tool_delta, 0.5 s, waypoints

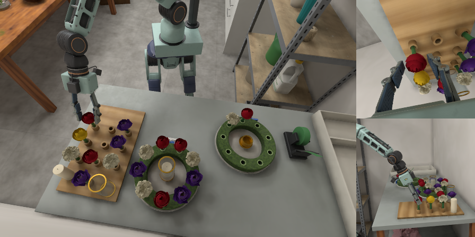R -336 610 377, -7 91 -41, 99 0 -17, 62. Base. Camera 716, 4 85 53, 100 -4 0

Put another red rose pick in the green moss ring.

R500500499500500500486 B500500500
